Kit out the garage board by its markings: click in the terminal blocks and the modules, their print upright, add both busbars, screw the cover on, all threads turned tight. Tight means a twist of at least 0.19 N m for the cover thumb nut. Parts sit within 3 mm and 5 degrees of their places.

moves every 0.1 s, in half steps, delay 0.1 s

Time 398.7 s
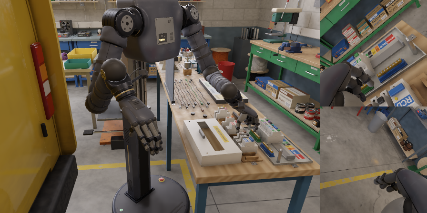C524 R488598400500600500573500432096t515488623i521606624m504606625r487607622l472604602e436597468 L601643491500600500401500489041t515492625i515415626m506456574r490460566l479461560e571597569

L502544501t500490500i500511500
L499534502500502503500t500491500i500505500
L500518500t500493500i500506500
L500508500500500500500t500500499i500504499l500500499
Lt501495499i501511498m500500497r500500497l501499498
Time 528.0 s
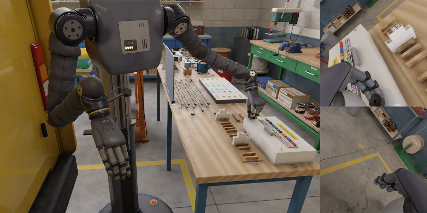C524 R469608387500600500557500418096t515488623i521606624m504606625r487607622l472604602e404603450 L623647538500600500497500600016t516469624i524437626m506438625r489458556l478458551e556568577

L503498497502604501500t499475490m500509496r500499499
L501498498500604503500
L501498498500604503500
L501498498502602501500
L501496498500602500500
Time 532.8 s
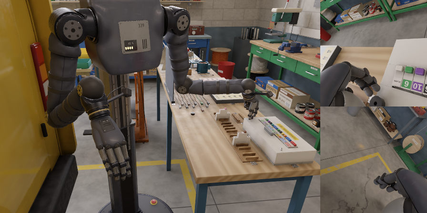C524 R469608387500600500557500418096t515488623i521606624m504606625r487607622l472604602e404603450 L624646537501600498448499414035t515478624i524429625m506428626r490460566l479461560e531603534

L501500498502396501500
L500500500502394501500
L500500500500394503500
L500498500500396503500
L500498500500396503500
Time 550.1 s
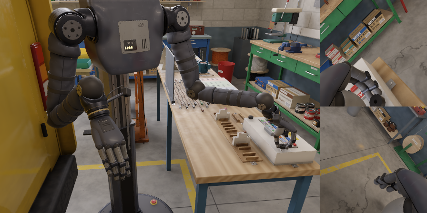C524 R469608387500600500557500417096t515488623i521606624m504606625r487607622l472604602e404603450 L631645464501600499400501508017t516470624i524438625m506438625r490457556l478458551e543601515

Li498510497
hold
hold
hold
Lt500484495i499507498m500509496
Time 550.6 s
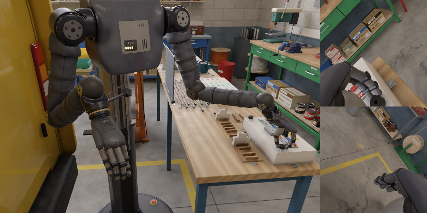C524 R469608387500600500557500418096t515488623i521606624m504606625r487607622l472604602e404603450 L631645464501600499400501508017t515471624i523439625m506438625r490457556l478458551e542601515

L500504500502500501500t500487496i499506498m500507497
L500508500
L500510500t500488497
L500508500t501487497
L500506500t501484496m500508497
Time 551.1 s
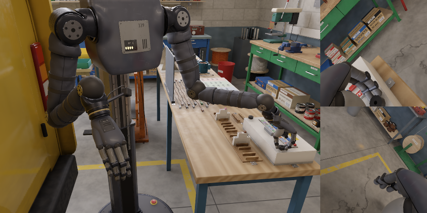C524 R469608387500600500557500418096t515488623i521606624m504606625r487607622l472604602e404603450 L631646464500600500400500508018t515472624i523439625m506439625r490457556l478458551e543601515

Lt502482494i499507498m500509496
Lt502480494i499508498m500510496
L501502498t502479493i499508497
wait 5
L500502500500538500500
L500502500500578500500
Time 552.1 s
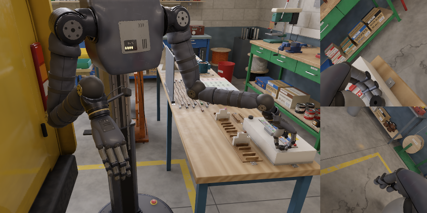C524 R469608387500600500557500418096t515488623i521606624m504606625r487607622l472604602e404603450 L631646464500600500401500512017t515471624i524440625m506438625r490457556l478458551e543601515

L500502500500592500500
L500502500499592502500
L500502500499592502500
L500502500499592502500
L500502500499592502500e567454505
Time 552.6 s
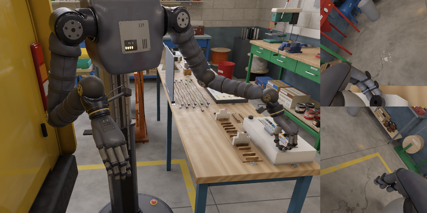C524 R469608387500600500557500418096t515488623i521606624m504606625r487607622l472604602e404603450 L631646464500600501444499583017t515471624i524439625m506439625r490457556l478458551e558593535

L500502500499594502500
L500502500499594502500
L501502498500592500500t502479493m499511495
L501502498500588500500
L501502498499582502500
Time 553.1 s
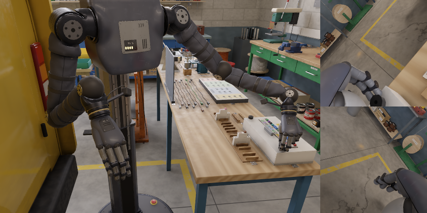C524 R469608387500600500556500417096t515488623i521606624m504606625r487607622l472604602e404603450 L631646464501600501527499596017t517471624i524439625m506439625r490457556l478458551e575581527

L500500500499556502500t499478492i498510497
L500500500500524500500t499477492
hold
L500500500t498478492
Lt498480494m500510496
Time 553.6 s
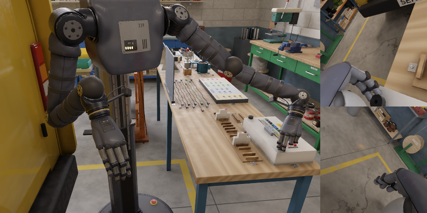C524 R469608387500600500557500418096t515488623i521606624m504606625r487607622l472604602e404603450 L631646464501600499557500582017t517470624i524438625m506439625r490457556l478458551e582572514

L501500498502498501500t500491498i499504499m500505498
L501500498502492501500t501500500i500499500m500500499
L503502500500472500500t501502500i500498500m500499500
L503504500500446500500t501502500i500497500m500497500
L502502501500422500500t500503500i500496500m500496500
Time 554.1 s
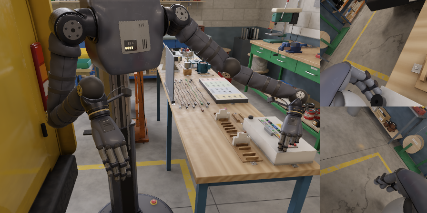C524 R469608387500600500557500418096t515488623i521606624m504606625r487607622l472604602e404603450 L632647463500600500543500590021t517473624i524436625m506437625r490457556l478458551e581575517

L499500502500408500500t499507500i500492500m500491500r500501502l500501501
L497498500500406500500t498505500r500502506l501502505
L498500499498406499500i500496500r500501504l500502504e443538551
L498500499498406499500r500503504l501502506
L498500499500408500500t499500500m501500500r500502504e437546496
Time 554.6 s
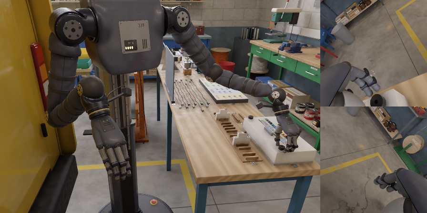C524 R469608387500600500557500418096t515488623i521606624m504606625r487607622l472604602e404603450 L631647464500600500460500592035t516478624i524428625m506428625r490459560l478460555e567586537

L500500497500406500500l501501504
L500502500502402501500
L500500500503402500500r500500502
L500500497503402500500
L498502496503400500500r500499501e463512395
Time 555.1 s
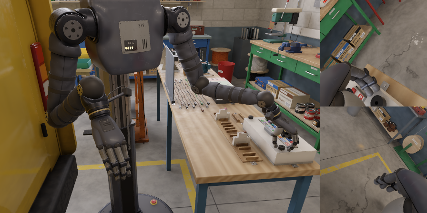C524 R469608387500600500557500418096t515488623i521606624m504606625r487607622l472604602e404603450 L632646464500600499403500526035t515478624i524428625m507428625r490461565l479461559e549598526

L497504497502400501500r500499501e497494414
L498502499502402501500e529480430
L500500500504402501500e544470430
L501500498503400503500e552458424
L500500497502400501500
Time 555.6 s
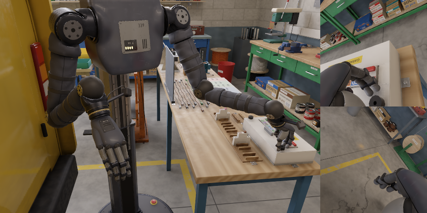C524 R469608387500600500557500418096t515488623i521606624m504606625r487607622l472604602e404603450 L632647464500600499422500438035t515478624i524428625m507428625r490460566l479461559e549597504

L498498499502404501500
L497498497502412501500
L498498499502424501500
L497498500502456501500
hold
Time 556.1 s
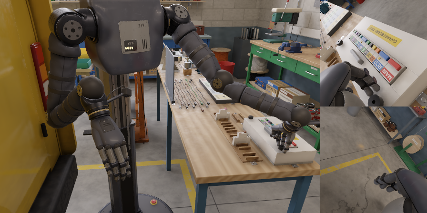C524 R469608387500600500557500418096t515488623i521606624m504606625r487607622l472604602e404603450 L632647463500600500490500400035t515478624i524428625m507428625r490460566l479461559e564579483

hold
hold
hold
Li500501500
L501500498500504500500t500491500i500509500m500509500
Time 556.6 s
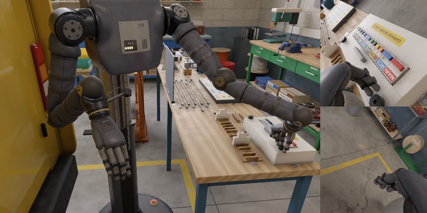C524 R469608387500600500557500418096t515488623i521606624m504606625r487607622l472604602e404603450 L631647464500600500492500400035t515478624i524428625m507428625r490460566l479461559e565577482

L502500501500512500500t500488500i500512500m500512500
L500500503500536500500t500489500i500511500m500511500
L500500500500562500500t500499500m500498500
L498502499500582500500t500495498i499501499m499503498e451570576
L498502499500596500500t500484495i498505498m499508496r500500498l500499498
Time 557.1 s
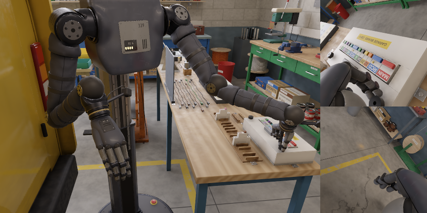C524 R469608387500600500557500418096t515488623i521606624m504606625r487607622l472604602e404603450 L632646464500600500459500409019t516472625i524440626m507435626r490460566l479461559e559585487

L499502502500600500500t501476491i498509496m499513495r500500497l501500497
L499500502499602502500t500476491i498511496l501500497
L500500503500602500500t500476491i499511496m500512495r500500497l501499497e495518614
L500500503498600499500r500500497l501500498
L502500504497600500500t499476491l500500498
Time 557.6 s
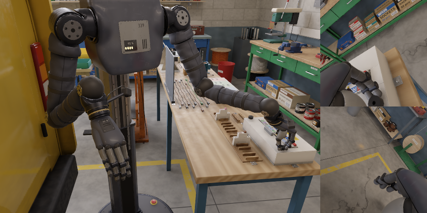C524 R469608387500600500557500418096t515488623i521606624m504606625r487607622l472604602e404603450 L631647463500600501402500480015t517469624i524440625m506437625r490460562l479460556e552597514

L502500504499602502500r500500497l500500498
L503500503500602500500e557452596
L505500504498600499500t498476491r500499497l500499498
L505500504497592500500
L505500504499582502500
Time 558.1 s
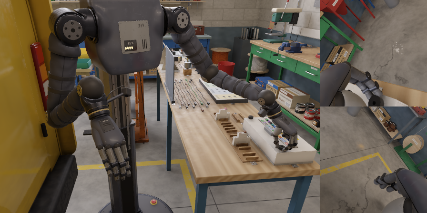C524 R469608387500600500557500418096t515488623i521606624m504606625r487607622l472604602e404603450 L631647463500600501427500568015t517469624i524441625m506437625r490460558l479460553e563588540

L507500504499578502500r499499499l500499499
L507500504499576502500
L509500502499576502500
L509500502500580500500t498476491r500499499l500499499
L509500502498584499500
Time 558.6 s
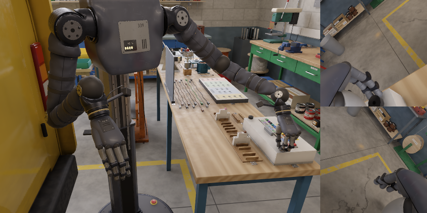C524 R469608387500600500557500418096t515488623i521606624m504606625r487607622l472604602e404603450 L630647464500600501492499600015t517469624i524441625m507437625r490458557l478459551e576576540

L508500499497580500500
L508500499499576502500
L508498499500564500500
L508498497500534500500t497476491r500499500
hold
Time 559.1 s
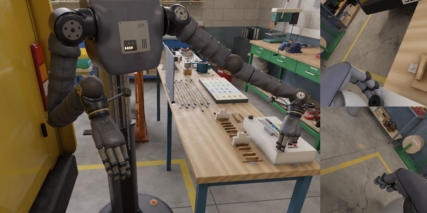C524 R469608387500600500557500418096t515488623i521606624m504606625r487607622l472604602e404603450 L631647464500600500556500583015t517469624i524440625m507437625r490458556l478458551e583571518

hold
hold
L503502500500500500500
hold
Lt496476491i498509497
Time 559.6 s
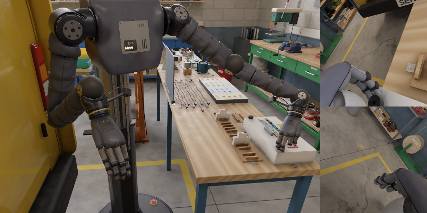C524 R469608387500600500557500418096t515488623i521606624m504606625r487607622l472604602e404603450 L630647464500600500557500582015t516469624i524441625m507437625r490457556l478458551e584570515

hold
L504500498500498500500t497483494i498507498m499509497
L507500495500494500500t500495499i500502499m500503499
L508500494500484500500t501501500i500499500m500499500
L508500494500460500500t501502500i500498500m500498500
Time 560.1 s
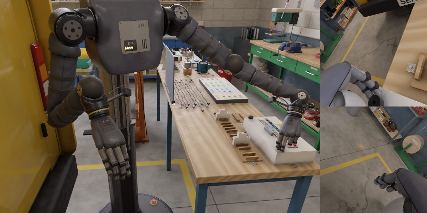C524 R469608387500600500557500418096t515488623i521606624m504606625r487607622l472604602e404603450 L631647464500600500555500584017t516470624i524440625m507436625r490457556l478458551e584570516

L507500495500436500500t499503500i500497500m500497500
L506500500500420500500t499503500i500495500m500496500
L502500501498412499500t498507500i500491500m500494500r500500503l500501501
L499500502498416499500i499491500r500501504l501502505e468516575
L497498500498422499500t499504500i499495500r500502507l500502504
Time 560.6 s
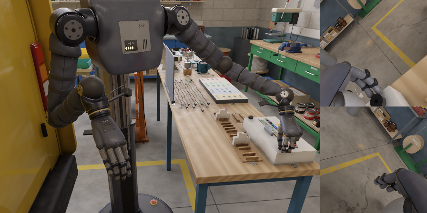C524 R469608387500600500557500418096t515488623i521606624m504606625r487607622l472604602e404603450 L632647464500600501492499600031t516477624i525431625m507430625r490457558l478458551e577576536

L498498499500426500500l501502506
L500500497500426500500t500499500r500500503e470524517
L500502497499424502500r500500502l501501504
L500502500500416500500r500500502
L500500500501408498500
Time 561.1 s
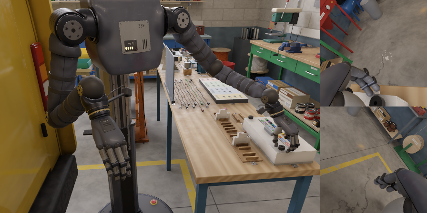C524 R469608387500600500557500417096t515488623i521606624m504606625r487607622l472604602e404603450 L631647463499600500429499570035t516478624i524428625m506429625r490459564l479461559e569582544

L500500500500400500500r500501501
L500500500500396500500r500501501
L500502500503396500500
L498502499504396501500
L498502499502396501500
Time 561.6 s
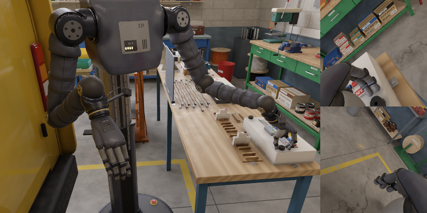C524 R469608387500600500557500418096t515488623i521606624m504606625r487607622l472604602e404603450 L632646464500600499401500483035t516478624i524428625m506429625r490460566l479461560e554596524

L498502499502396501500
L497502497503396503500
L495500496503398503500
L495500496502406501500
L497500497500416503500
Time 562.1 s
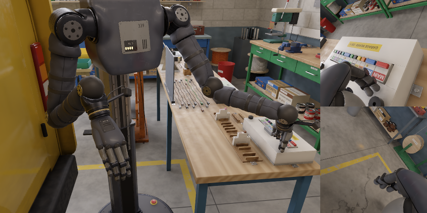C524 R469608387500600500557500418096t515488623i521606624m504606625r487607622l472604602e404603450 L632647464501600499458500409035t516478624i524428625m506429625r490460566l479461560e557590493

L496498499500440503500
L497496500502474501500
L499498502502494501500
hold
hold
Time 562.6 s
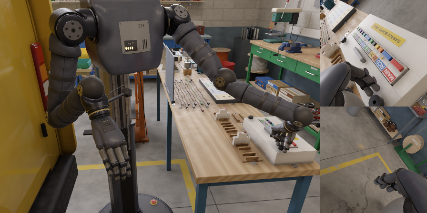C524 R469608387500600500557500418096t515488623i521606624m504606625r487607622l472604602e404603450 L632647464500600500492500400035t516478624i524428625m506429625r490460566l479461560e565577482

Lt499499500m500501500
L498500499500504500500t499491500i500509500m500509500
L500500500500512500500t500488500i500511500m500512500
L500502500500536500500t500489500i500512500m500511500
L500500500498562499500t501496498i500500499m500502498r500500499
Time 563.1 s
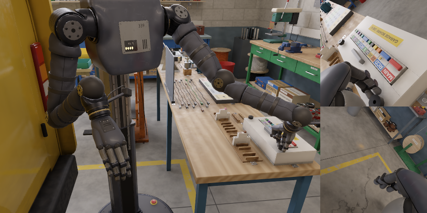C524 R469608387500600500557500418096t515488623i521606624m504606625r487607622l472604602e404603450 L632646463500600500484500401020t515471625i524436625m506436626r490460566l479461560e564579483

L500502500498584499500t501488495i499501498m499505496r500500497l500499498e452570580
L500502500500596500500t502478492i498506497m499509495l501500497
L502500501500600500500t501477491i498509497m500510495r500500497l501500497
L502500501500600500500t501477492i499510497m500511496r500500497l501500497
L503498503498602499500r500500497e499518615
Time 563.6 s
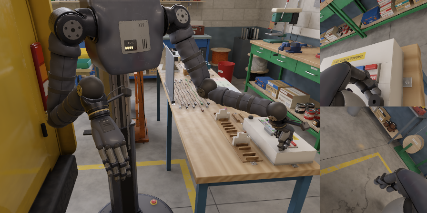C524 R469608387500600500557500418096t515488623i521606624m504606625r487607622l472604602e404603450 L631647463499600500416500445017t516469623i523437624m506436624r490460563l479461557e553595504

L504500501498602499500t500478492m500511496r500500497l500500498
L504500501500602500500t500477492r500500497l500500498
L504500501499600502500
L504500501497600500500r500499498l500499498e557450593
L506500500497600500500
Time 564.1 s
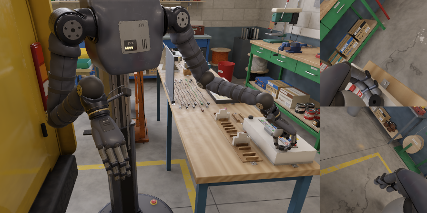C524 R469608387500600500557500418096t515488623i521606624m504606625r487607622l472604602e404603450 L631647463500600501407499537017t516469624i524438624m506437625r491460559l479461553e557594532

L506500500499590502500
L506500500499580502500t499477491i498508498r499499499l500499499
L506500500497576500500
L506500500497574500500
L506500500499574502500t498477491r500499499l500499499
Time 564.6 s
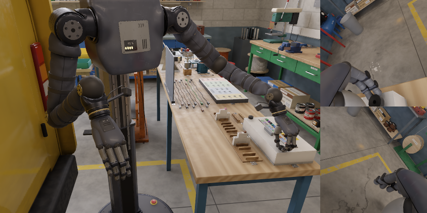C524 R469608387500600500557500418096t515488623i521606624m504606625r487607622l472604602e404603450 L631647464500600501463499593017t516469624i524438625m506437625r490459557l479459552e573578544

L507500498499578502500
L507500498499584502500
L505498497497582500500
L505500497500578500500
L504498495500566500500
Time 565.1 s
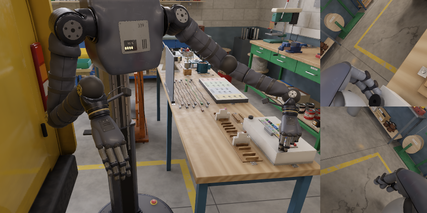C524 R469608387500600500557500418096t515488623i521606624m504606625r487607622l472604602e404603450 L631647464500600500536500593016t517469624i524437625m506437625r490458556l478458551e581574528

L504496495499536502500
L504498495499512502500
L504498495500502500500t496478492r500499499
hold
L500500500500500500500
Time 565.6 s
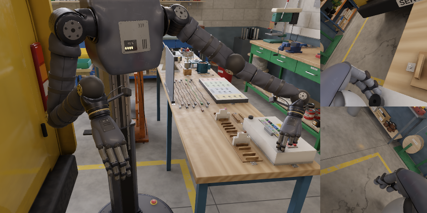C524 R469608387500600500557500418096t515488623i521606624m504606625r487607622l472604602e404603450 L631647464500600500557500582016t516469624i524437625m506437625r490457556l478458551e584570515

hold
hold
L503500497
Lt498483495i499507498m500508497
L504500495500494500500t499494498i500502499m500503499
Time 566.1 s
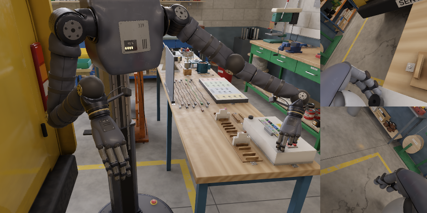C524 R469608387500600500557500417096t515488623i521606624m504606625r487607622l472604602e404603450 L631647464500600500558500582017t514469624i524438625m506436625r490457556l478458551e584570515

L505498494500486500500t500501500i500499500m500499500
L505500494500462500500t500502500i500498500m500498500
L505500497500436500500t500503500i499497500m500497500
L502500501500420500500t500503500i500496500m500495500
L499498502500414500500t500506500i500493500m500494500r500502504l500502504
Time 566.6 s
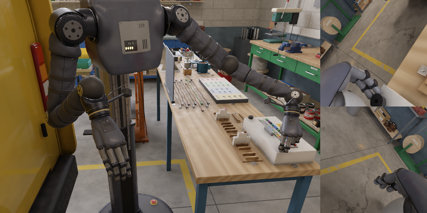C524 R470608387500600500557500418096t515488623i521606624m504606625r487607622l472604602e404603450 L632647464500600501526499597024t514473624i524435625m506434625r490457556l478458551e581574526

L499498502500416500500r500501503l500501503
L498498499498422499500r500502507l501502506
L500500497498426499500r500501504e476512537
L500500497500430500500l500500503
L500500497500428500500r500500502l500500502
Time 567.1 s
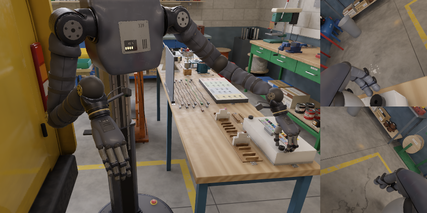C524 R469608387500600500557500417096t515488623i521606624m504606625r487607622l472604602e404603450 L631647464500600501454499589035t514478624i524428625m506429625r490460562l479461557e574577544

L501500498500420500500r500500502l500500502e447554481
L500500500500410500500
L502500501500402500500r500500502
L502500501501398498500
L500502500503396500500
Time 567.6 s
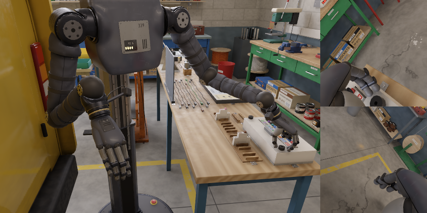C524 R469608387500600500557500418096t515488623i521606624m504606625r487607622l472604602e404603450 L632646464500600499404500527035t514478624i524428625m506429625r490460565l478461559e560591537

L498502499502394501500
L498502499502396501500e491502384
L498502499504396501500
L498500499503396503500
L497500497502398501500
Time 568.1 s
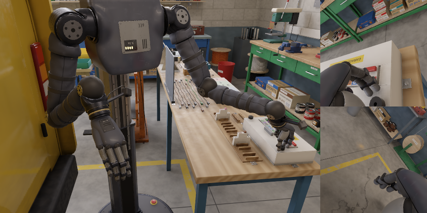C524 R469608387500600500557500418096t515488623i521606624m504606625r487607622l472604602e404603450 L632647464500600499424500434035t514478624i524428625m506428625r490460565l478461559e554595508

L497500497502404501500
L497500497502412501500
L497498497502432501500
L498498499502466501500
L499498502
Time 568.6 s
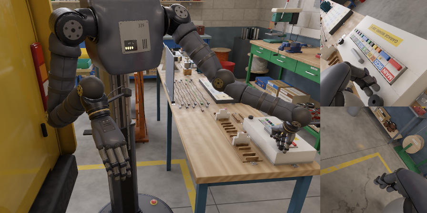C524 R469608387500600500557500418096t515488623i521606624m504606625r487607622l472604602e404603450 L632647463500600500491500400035t514478624i524428625m506428625r490460565l478461559e565579483

hold
hold
hold
L500500497500504500500t501497500i500502500m500503500
L500500500500512500500t501489500i500510500m500511500
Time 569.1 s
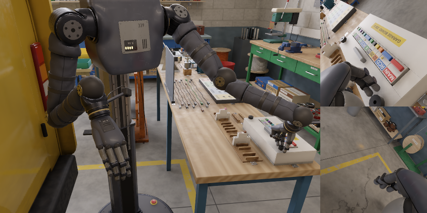C524 R469608387500600500557500418096t515488623i521606624m504606625r487607622l472604602e404603450 L631647464500600500492500400035t514478624i524428625m506429625r490460565l478461559e566577483

L500500500500536500500i500511500m500511500
L499502502500562500500t500490500i500510500m500507500
L499500502500584500500t500497499i499499500m500501499e457570581
L500502500500596500500t500487495i499501498m500505496r500500498l501500498
L500502500500602500500t501478491i498506497m500509495r500500497
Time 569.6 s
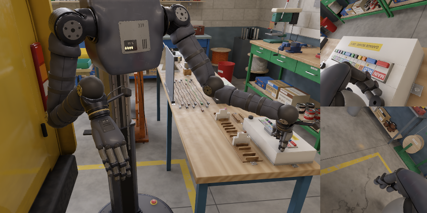C524 R469608387500600500557500418096t515488623i521606624m504606625r487607622l472604602e404603450 L631647463500600500443500418019t516470625i524437625m506436626r490460565l478461559e558589494

L500500503500602500500i499508497l501500497
L503500503500602500500t500479492i499510497m500512495r500500497
L503500503499602502500r500500497l500500498e515498615
L505498504497602500500i499509498m500512496l500500498
L505500504497602500500t499479492i498508498r500500497l500499498
